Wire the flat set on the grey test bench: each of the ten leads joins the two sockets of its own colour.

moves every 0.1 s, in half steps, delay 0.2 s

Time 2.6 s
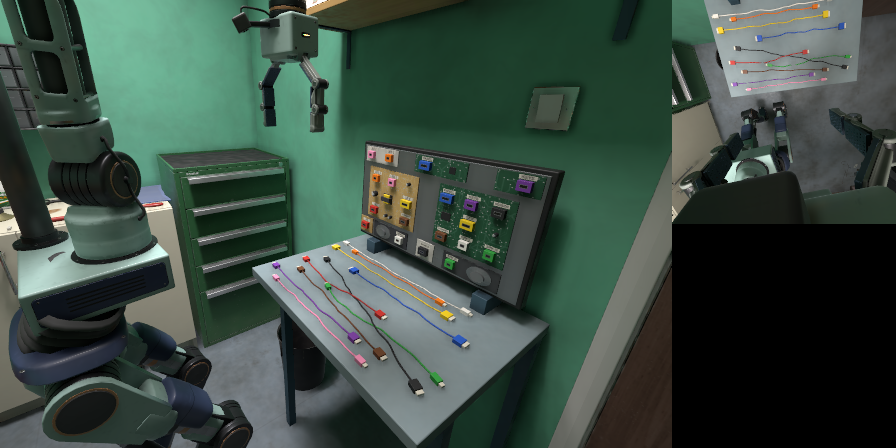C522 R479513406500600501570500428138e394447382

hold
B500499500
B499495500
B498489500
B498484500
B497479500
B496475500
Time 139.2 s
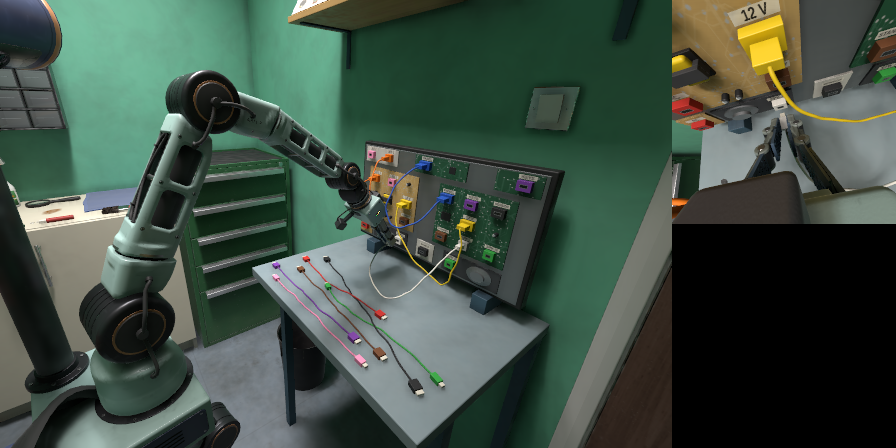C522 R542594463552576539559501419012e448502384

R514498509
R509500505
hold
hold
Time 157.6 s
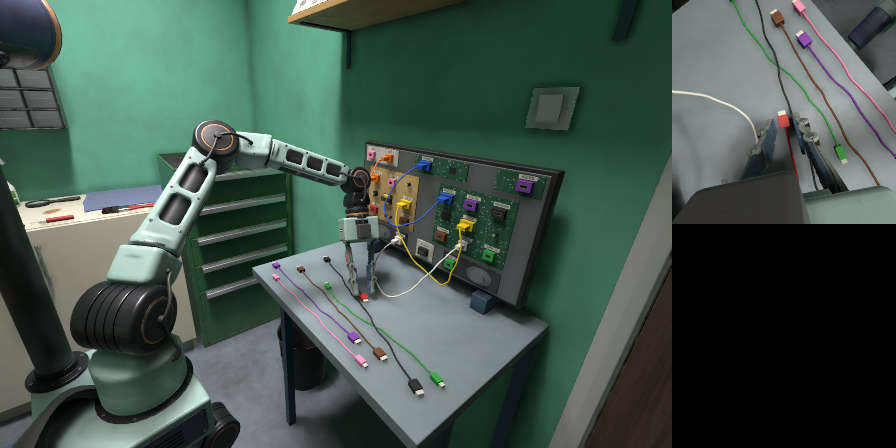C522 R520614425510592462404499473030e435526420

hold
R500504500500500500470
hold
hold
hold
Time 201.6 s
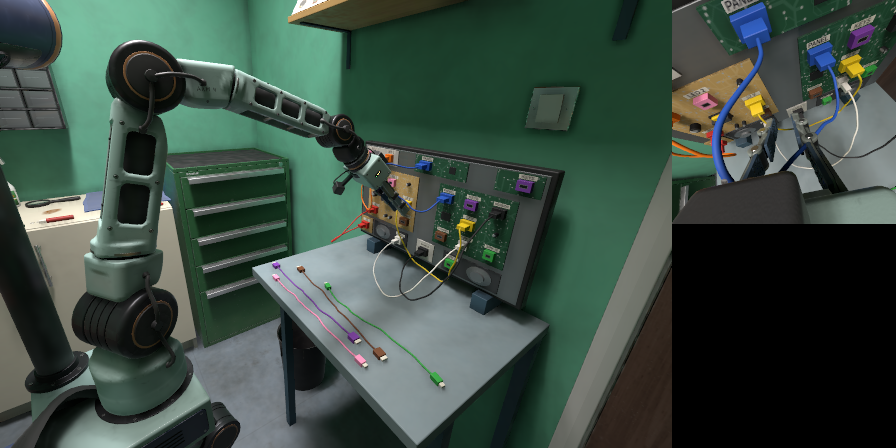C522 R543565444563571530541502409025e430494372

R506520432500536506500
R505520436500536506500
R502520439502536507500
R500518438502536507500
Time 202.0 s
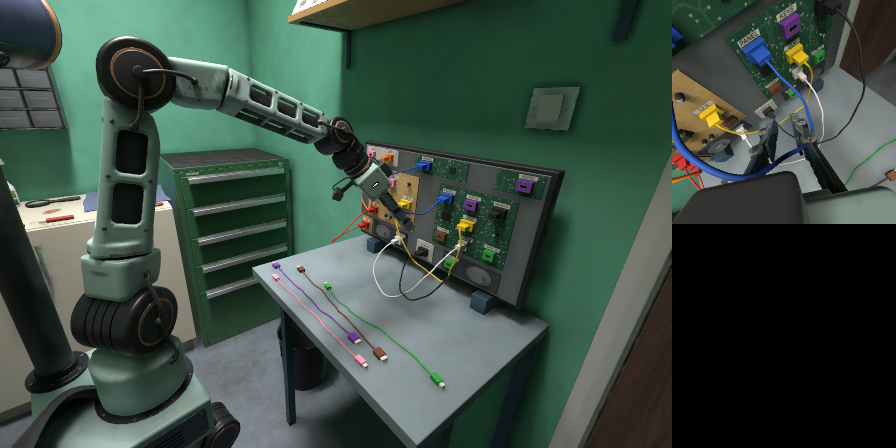C522 R545570429566574514516505401025e429494372

R496520432499538508500
R492516435502538505500e494504517
R492520441502536505500
R492520441502536507500
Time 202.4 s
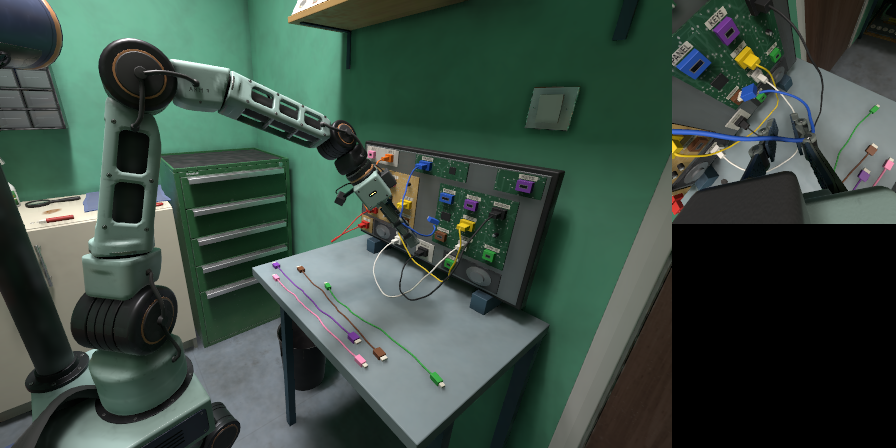C522 R545573415563578498489506401024e428495375

R493520444502536507500
R494524442500536506500
R494524442500534504500
R495526438502536505500
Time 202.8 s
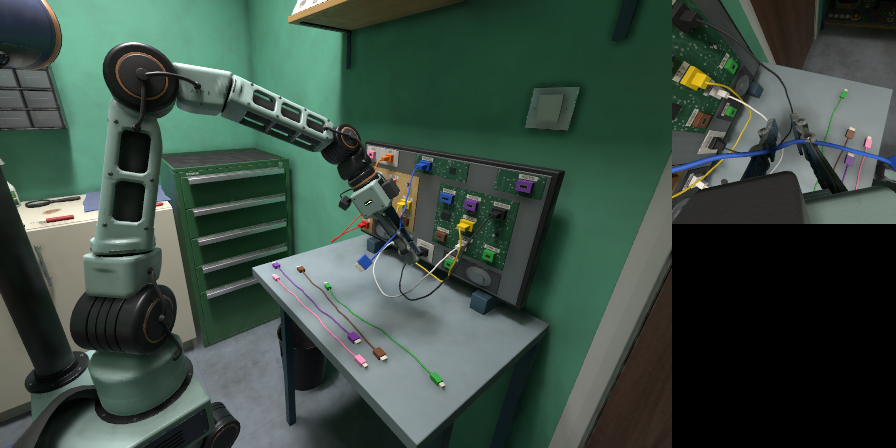C522 R543579401555581480459506409025e428496379

R499528440502536507500
R503528441502536507500
R509530437502536505500
R512532434502534505500
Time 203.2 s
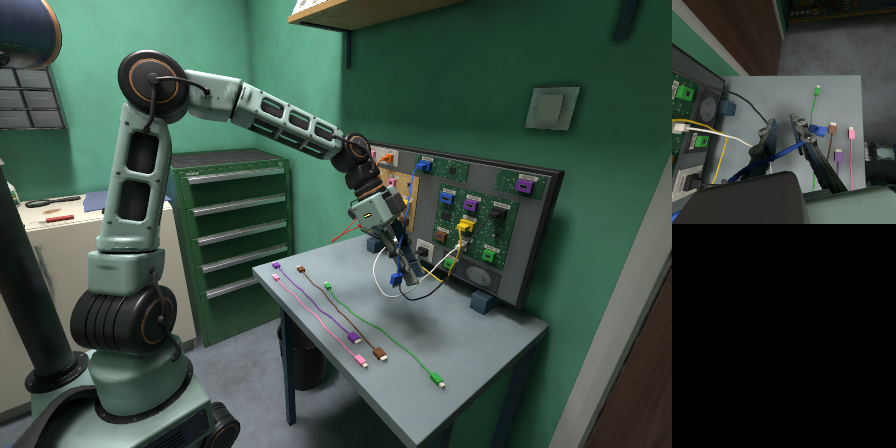C522 R542584389546583469438505421025e432499385

R514536435500534506500
R515538431500536504500
R519542432502534505500
R518542434502530505500
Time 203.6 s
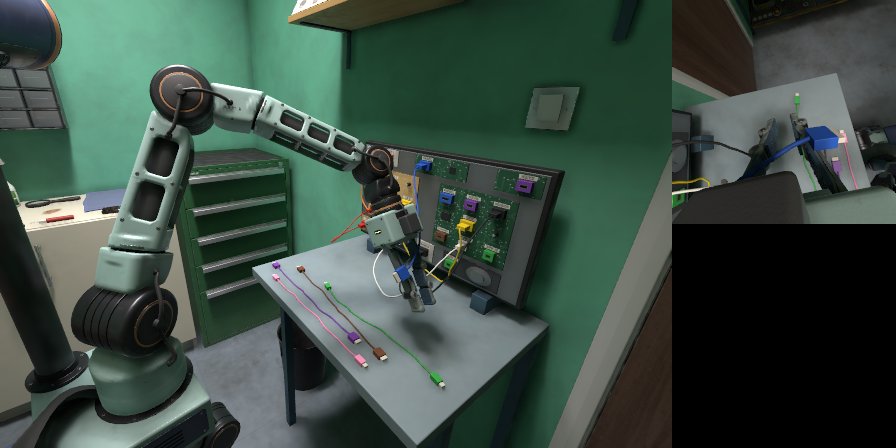C522 R546592373531585458417502444025e441504392

R515538450501518503500
R510530467500508500500
R504516484
hold
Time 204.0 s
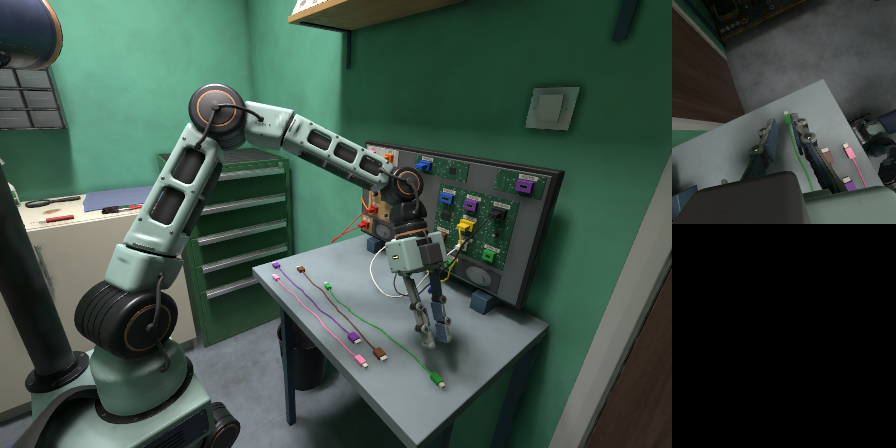C522 R549600362522587455410501457025e451509395

hold
hold
hold
hold
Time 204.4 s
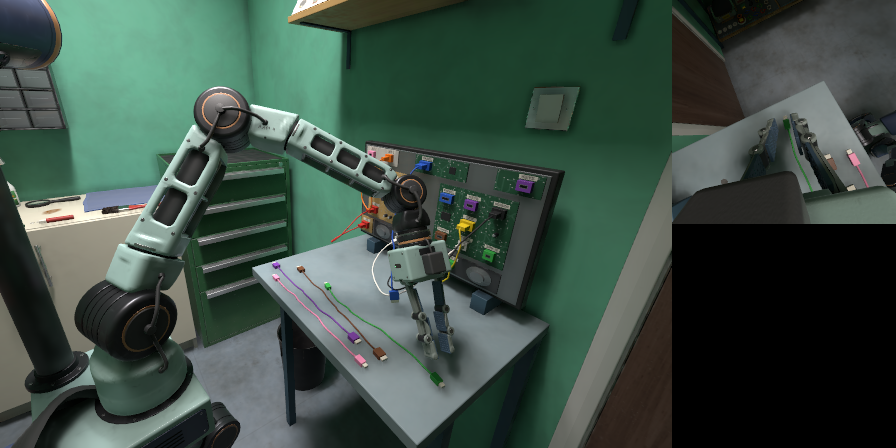C522 R549601361522587455410501457025e451509395

hold
R500502500
hold
hold
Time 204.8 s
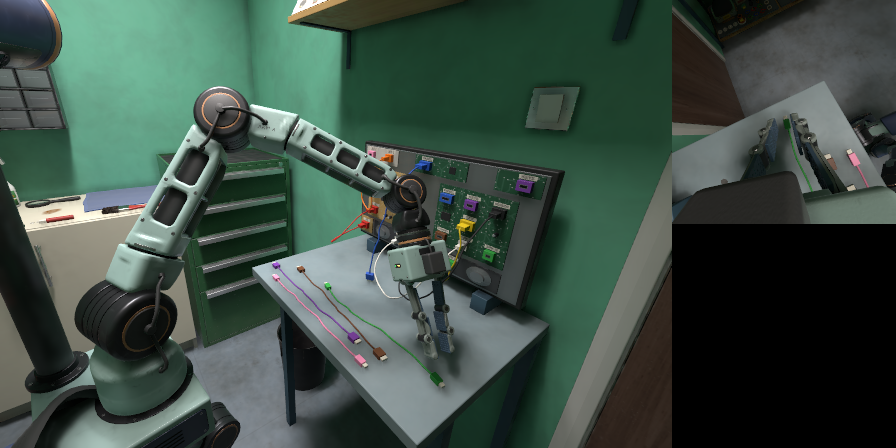C522 R549601361522587455410501457025e451509395

R501518498
R501538498
R501550498
R500552500
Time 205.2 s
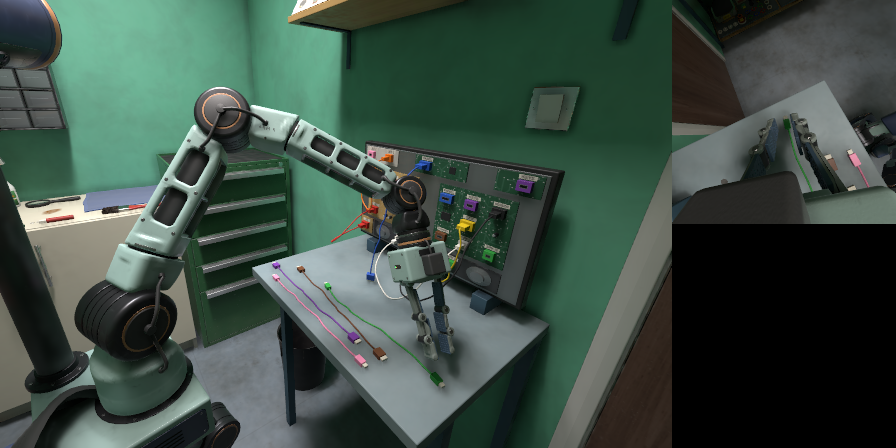C522 R549604361522587455410501457025e453511396

R502544501
R500532500
R500518500
hold
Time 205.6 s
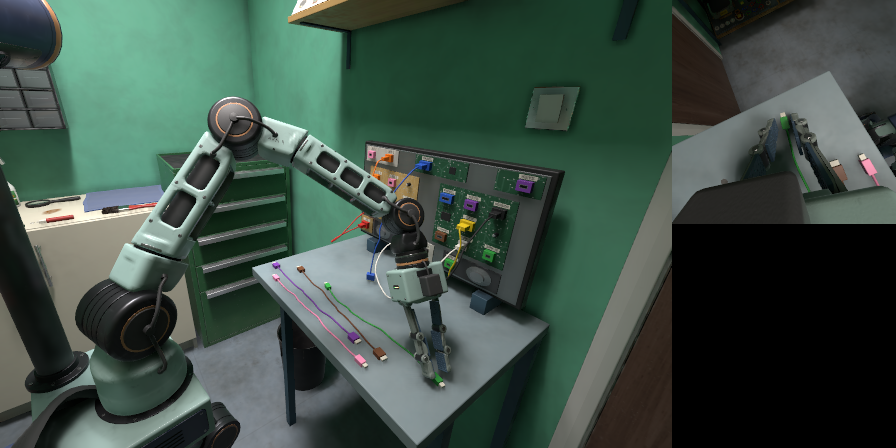C522 R549614361522586455410501457025e456514399

R500500500500500500490
R500502500500500500475
hold
hold
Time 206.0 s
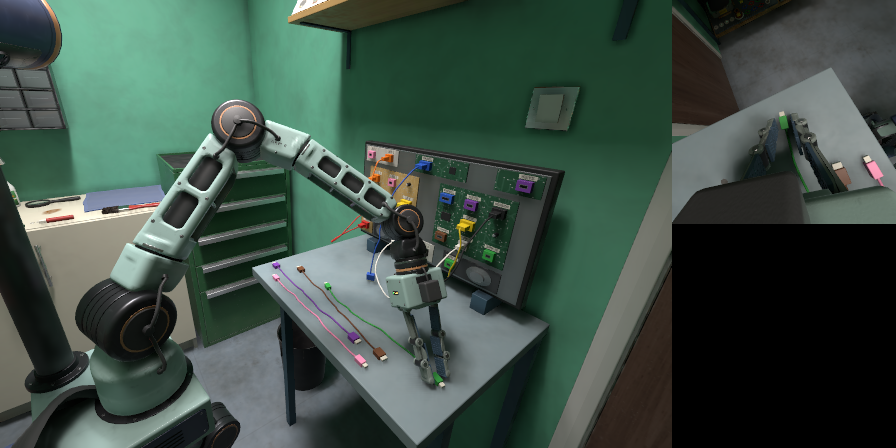C522 R549615361522586455410501457019e456514399

hold
hold
hold
hold
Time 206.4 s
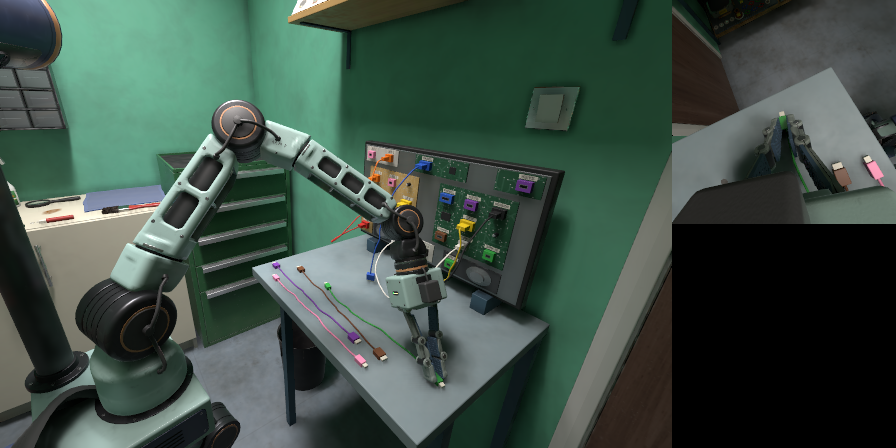C522 R549616361522586455410501457012e456514399

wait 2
R504478506500494500500
R509456510500486500500
R511442515500476500500
R513442516500468500500
R511444515500464500500
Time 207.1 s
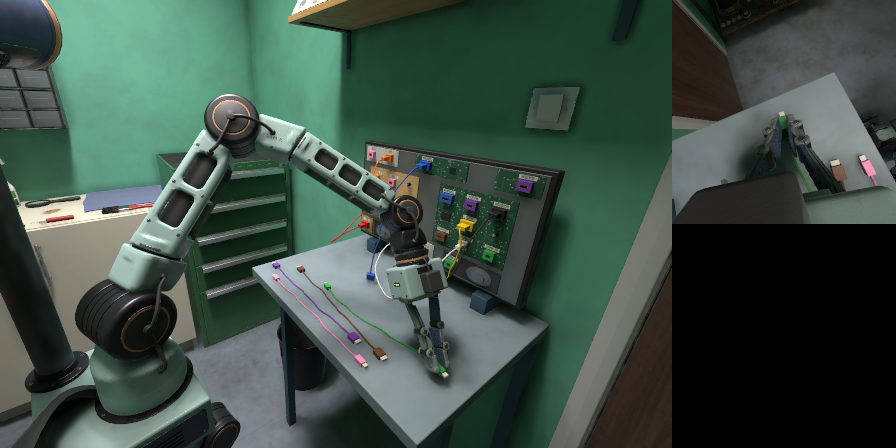C522 R551606363528586458416501445012e453510395

R511448515500464500500
R511450517501464498500
R511454515500464500500
R511456515498464499500
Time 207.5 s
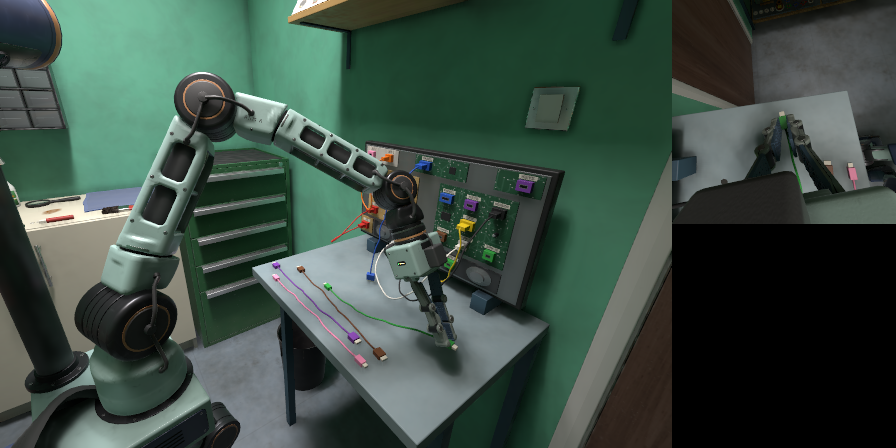C522 R553596366538586466432501427012e446502385

R513456516500466500500
R511456515500464500500
R514458514500464500500
R513460516500464500500
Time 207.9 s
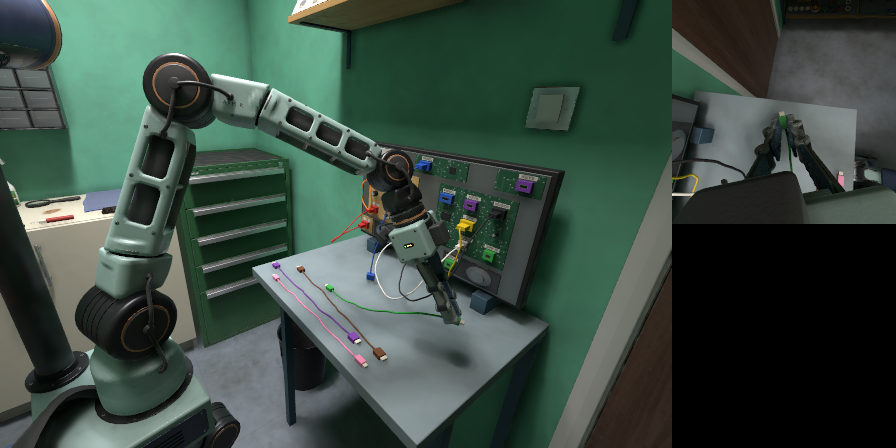C522 R556586370545586477454501411012e442498376

R513460518500464500500
R514462518500464500500
R516464521500464500500
R517466523500464500500
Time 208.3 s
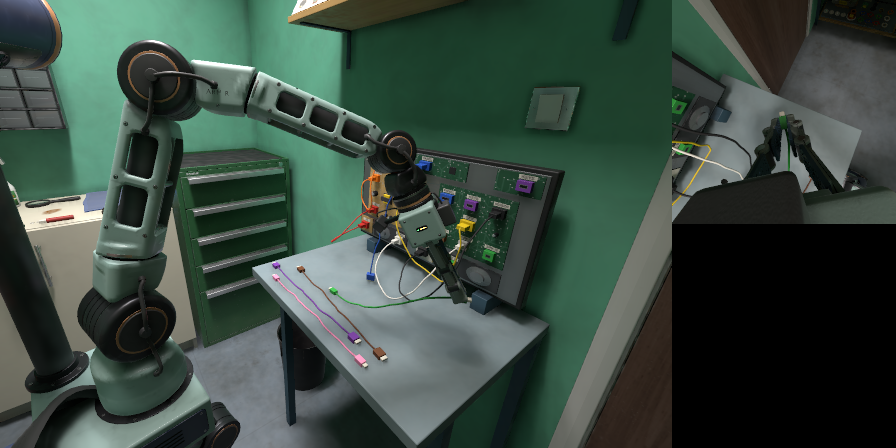C522 R559577373550586490480500402012e440495368

R516466525503464499500
R517468528502464501500
R518470532500464500500
R519472535500464500500
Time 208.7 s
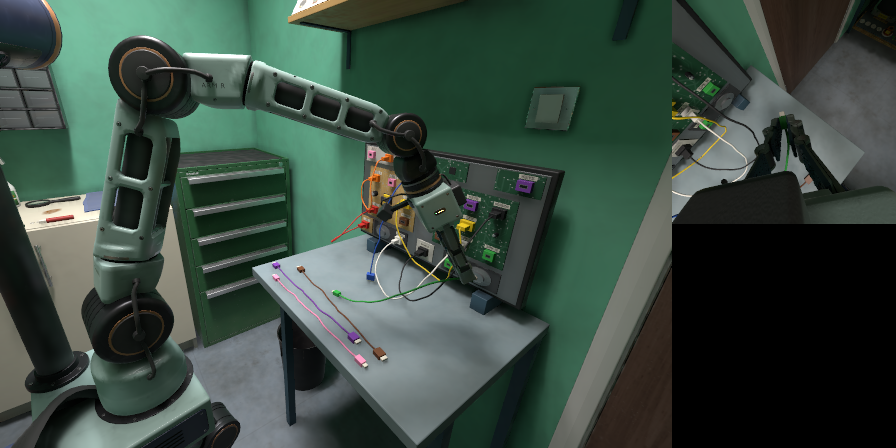C522 R562570379551586504507501400012e441495365

R519474535500464500500
R522476538500464500500
R522478543500464500500
R525482548500464500500
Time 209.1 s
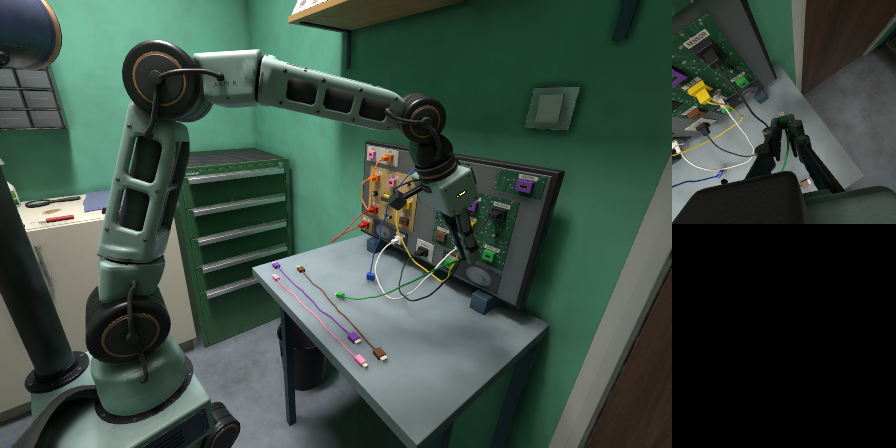C522 R567563388547586519537500407012e447497366

R528488551500464500500
R536510552501472498500
R542534548501482498500
R542558541
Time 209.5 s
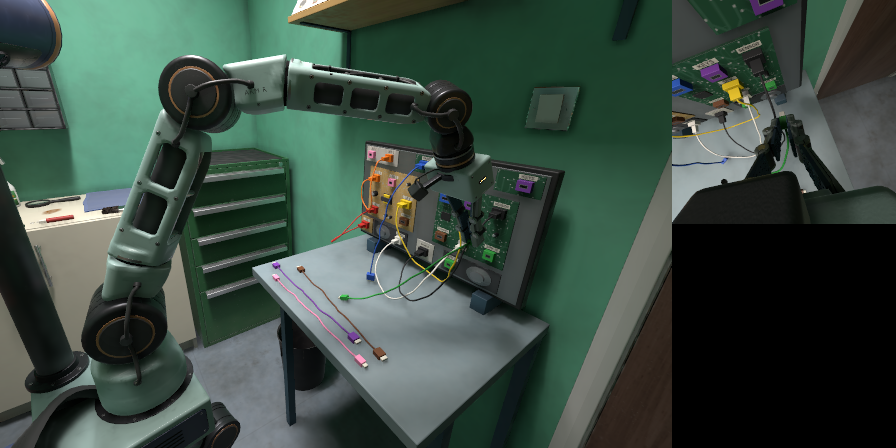C522 R574563399541586529558500418012e457501368

R537568531
R528560521
R518544513500500500500
R508522507
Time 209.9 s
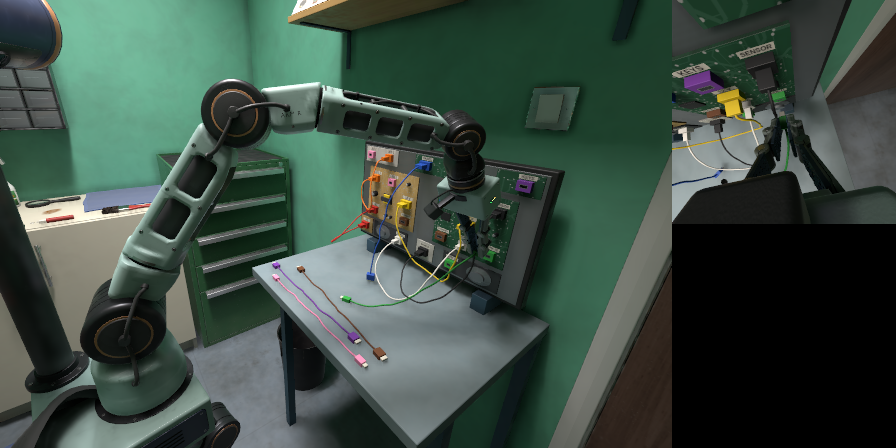C522 R581575405541586529559499419012e466507372

hold
hold
hold
hold
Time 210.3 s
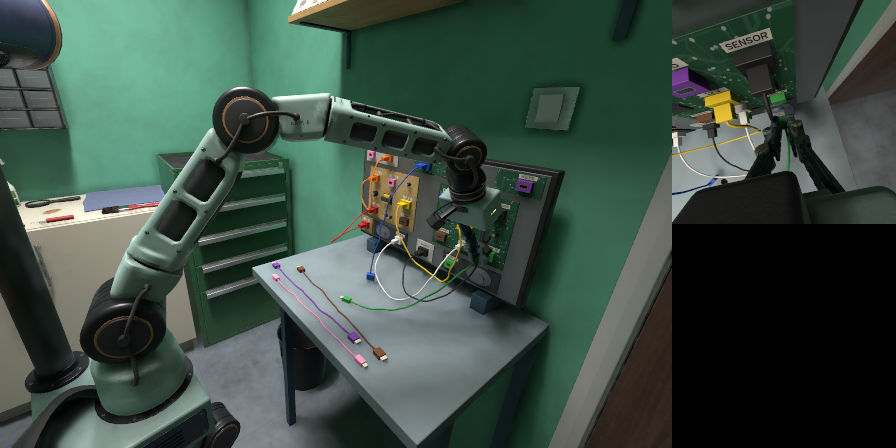C522 R582578406541586530559499419012e467508373

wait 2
R507500503500498500500
R512500507
R515502510
R514500509
R514500509
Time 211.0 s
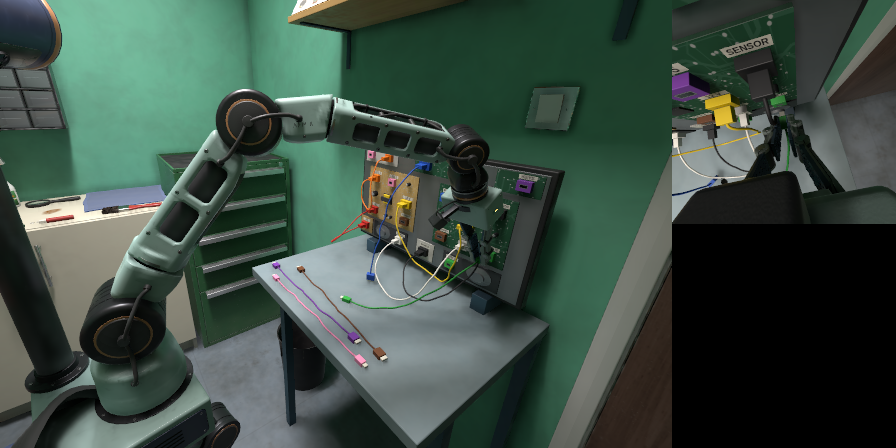C522 R584578407540586530560500420012e470510374

R514500509
hold
R505500504503500499500
hold
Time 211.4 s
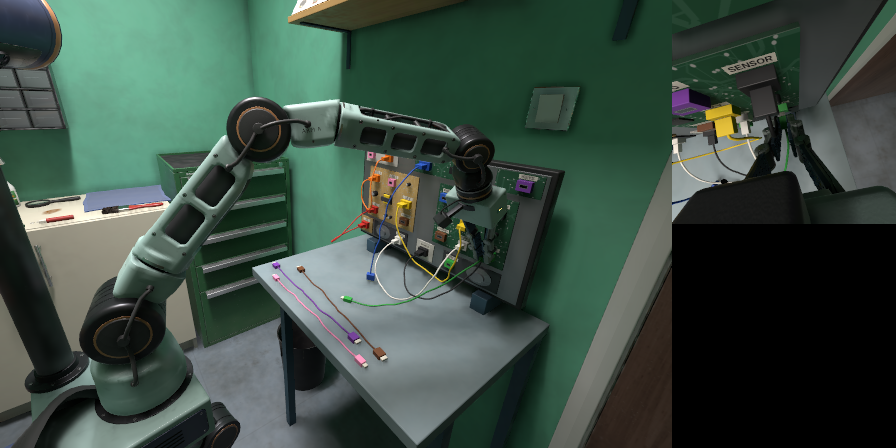C522 R586578408540587530560500420012e472512375

hold
R510500508
R517500513
R522500517
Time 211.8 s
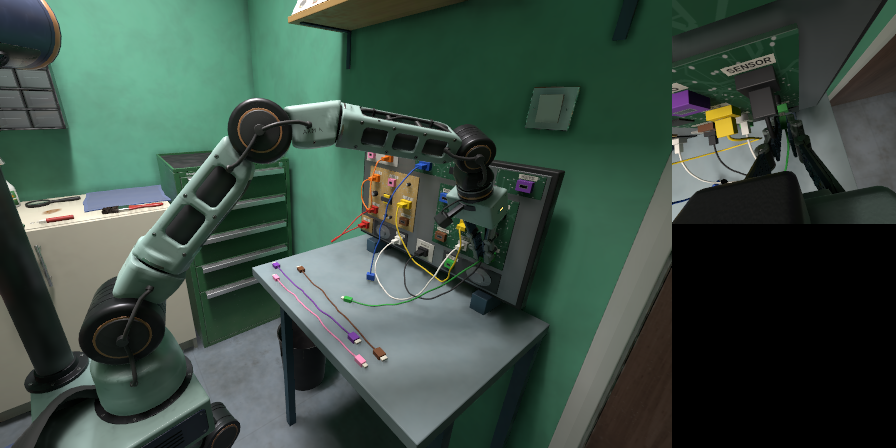C522 R586578408540587530560500420012e472513374

R523500517
R520502514
hold
R514502509
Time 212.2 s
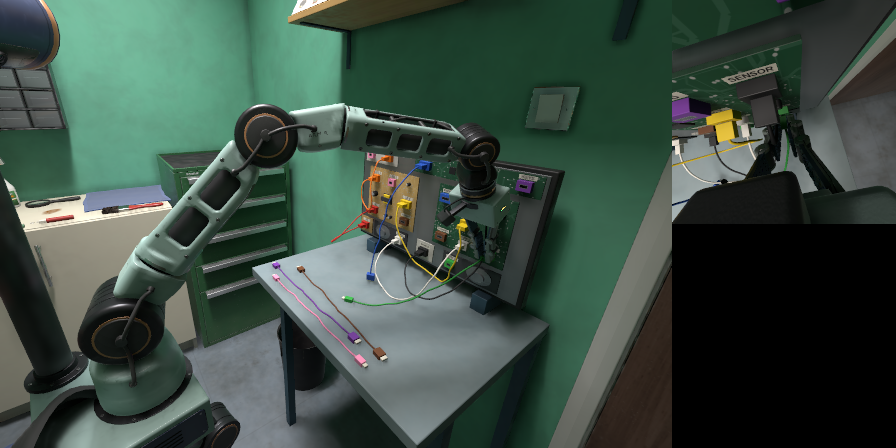C522 R587578409538588530560501420012e475515375

R507502505
R504502501
R500500500
R500500500
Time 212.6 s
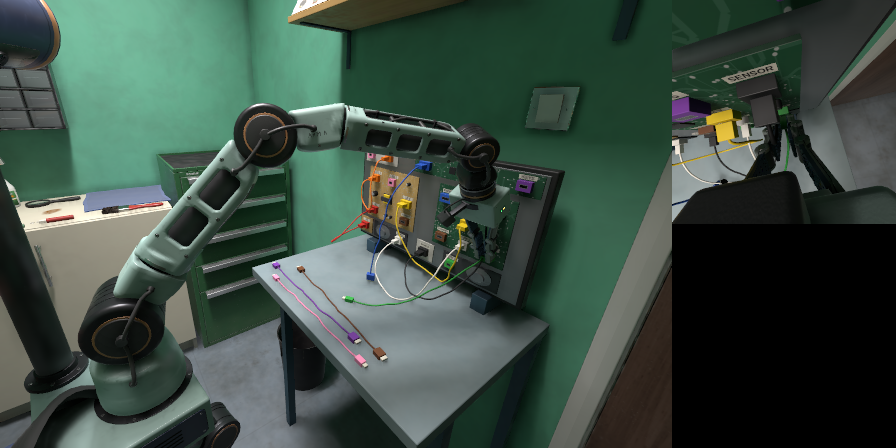C522 R587578409540587531560501420012e473513374

R500500500
hold
hold
R505500504
R511500506
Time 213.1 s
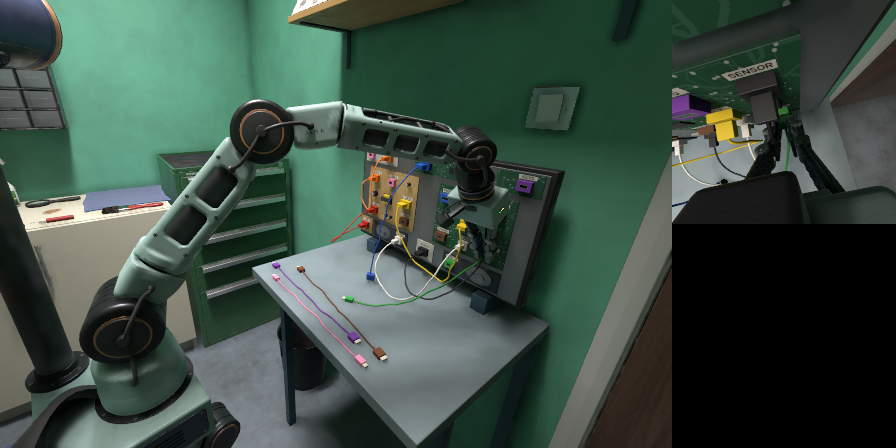C522 R587578409540586531560500420012e473512374

R515500510
R520500514
R523500517
R525502518
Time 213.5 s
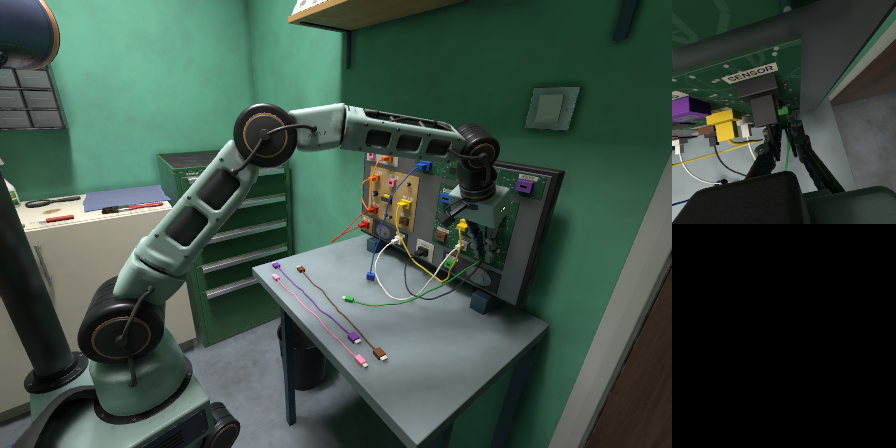C522 R587578409538587530561501420012e475515375

R525502518
R523502517
R517502513503502493500
R509502505
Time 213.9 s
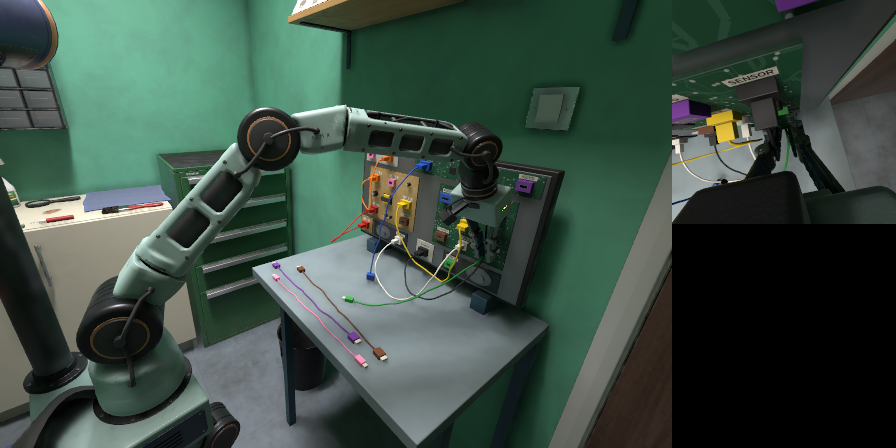C522 R588578409538588530561501421012e476515375

R502502501
R496502499
R496500499
hold
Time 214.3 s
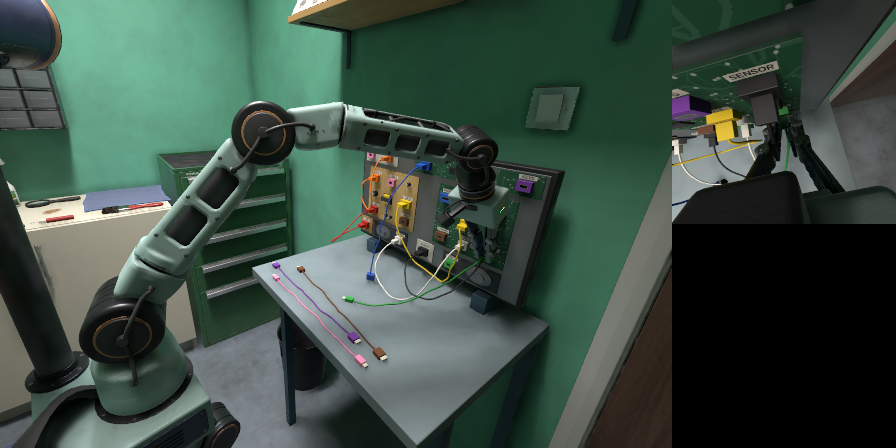C522 R587578409541586531561500420012e472512374

hold
R500500500500500500512
R502500501e500502506
Re500504506
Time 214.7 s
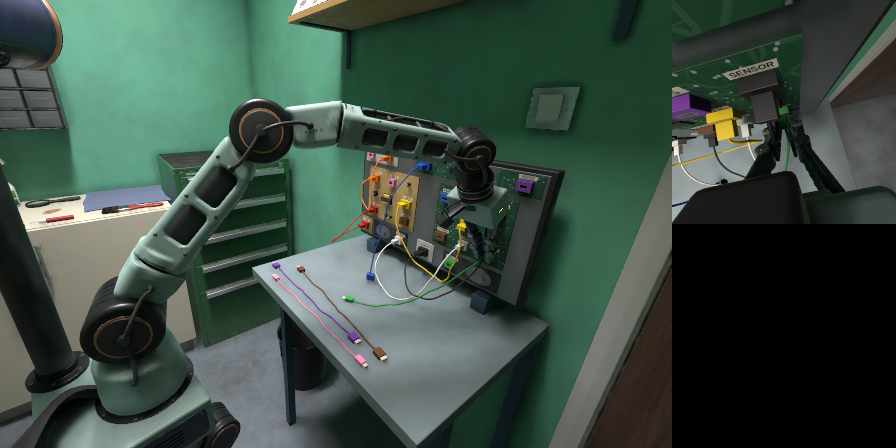C522 R587578409541586531560500420014e472512374

hold
hold
hold
hold
hold
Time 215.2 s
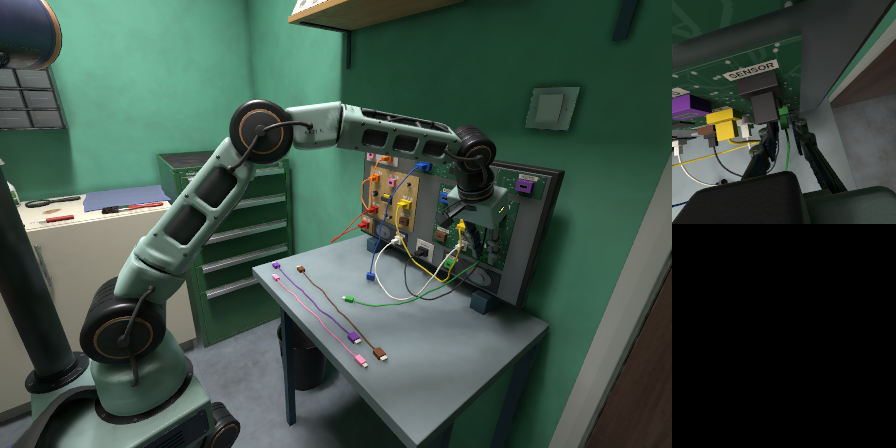C522 R587578409541586531560500420024e472513375

R497504497
R493506495500500500476
R495504496
hold
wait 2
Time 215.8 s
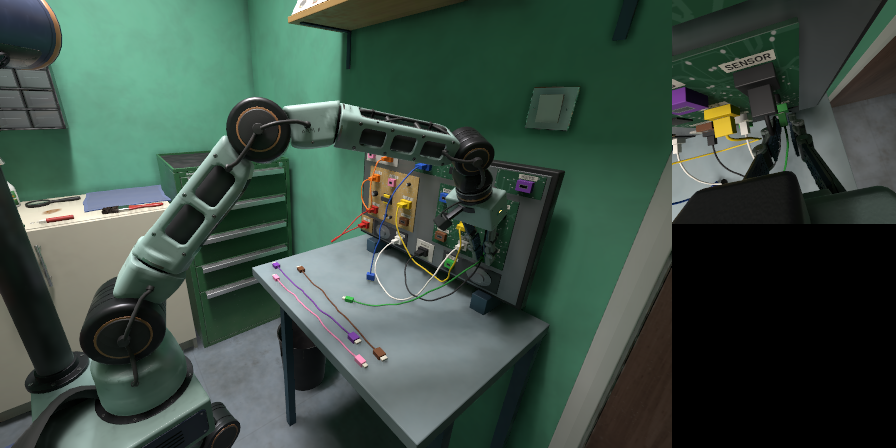C522 R586579408541586531560500420013e471512374

hold
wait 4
R505500504
R510498508
R515500510
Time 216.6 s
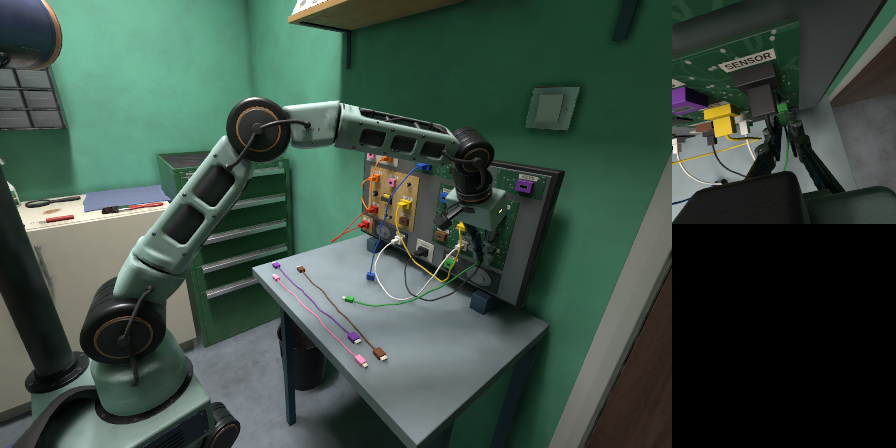C522 R586579408541586531560500420012e472512375

R518500513
R518500513
R517500513
R512500509
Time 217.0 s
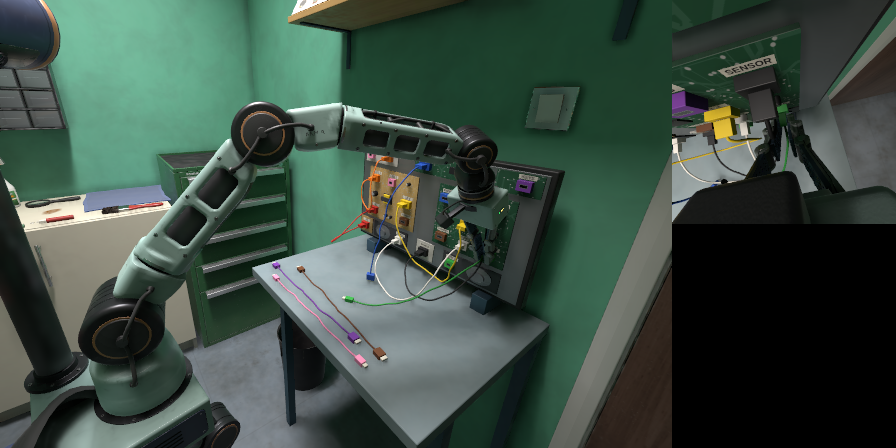C522 R587578409539587530560500420012e473514375

R505500504
R500500500
R497500497
hold
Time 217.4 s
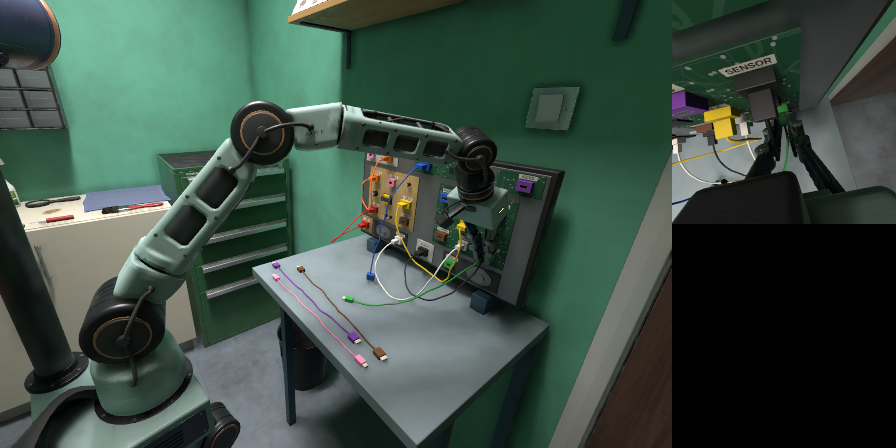C522 R587579409540586530560500420012e472512375

hold
R498500499500500500512
R500500500
R502500501
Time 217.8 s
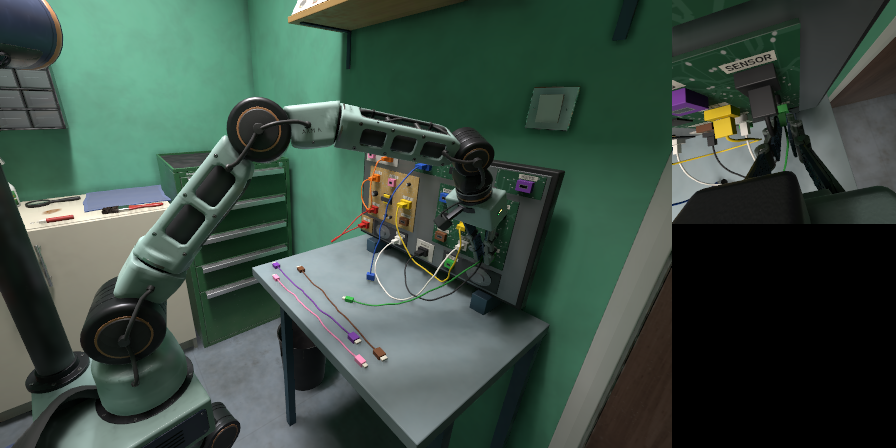C522 R587579409541586531560500420012e471512374

hold
hold
hold
hold
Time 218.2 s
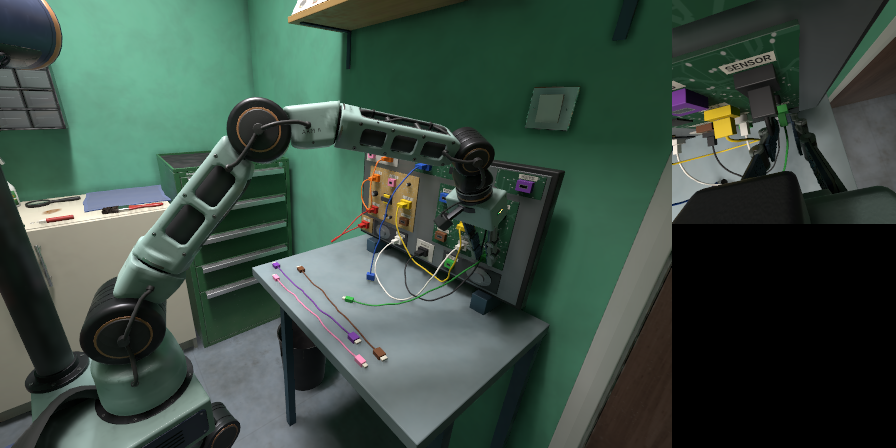C522 R587579409541586531560500420024e472512374

hold
R485476490
R470450478
R459424467
R452420463
R448414461
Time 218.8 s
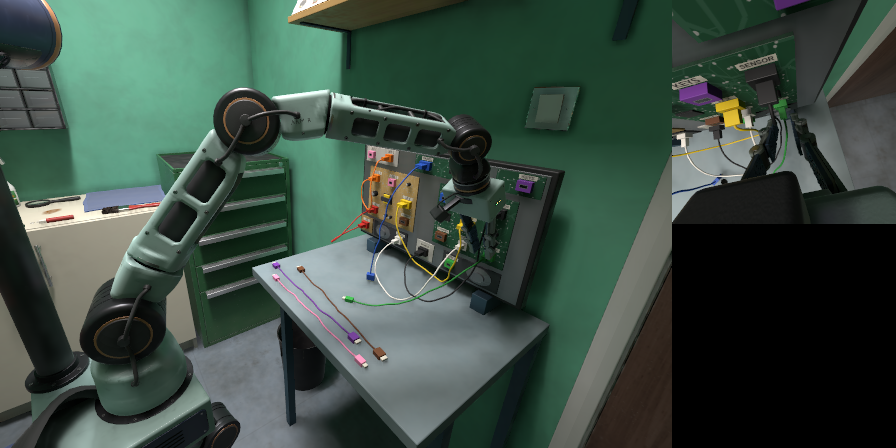C522 R581569404541586531560500420024e465507371

R447420465500496500500
R442456483500486500500
R436494499501476503500
R439514509501468503500
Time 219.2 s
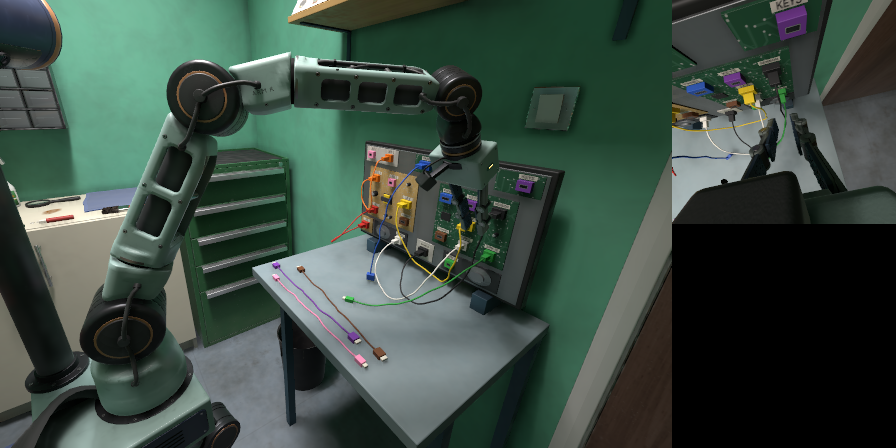C522 R569554398540585533564499423024e454499365

R447518510502464501500
R453520510502462501500
R456522509502462501500
R460522510502462501500
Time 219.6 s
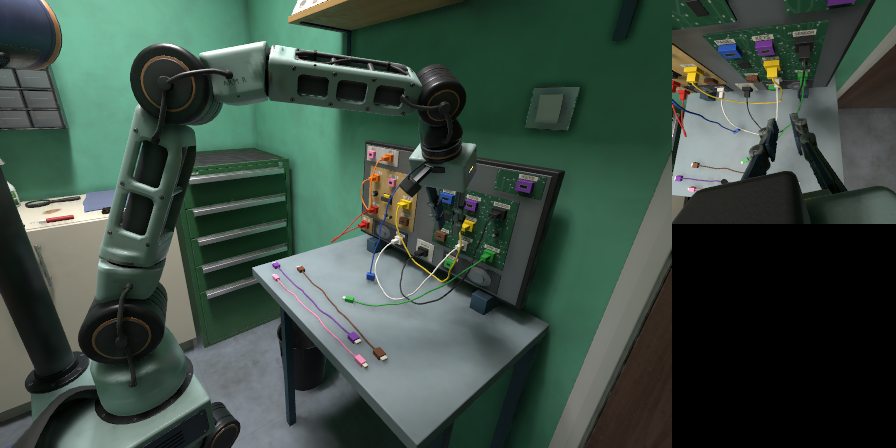C522 R556558400529585544583501445024e449497361

R462522511502462501500
R465526508501464503500
R467526509501462503500
R469528510502462501500
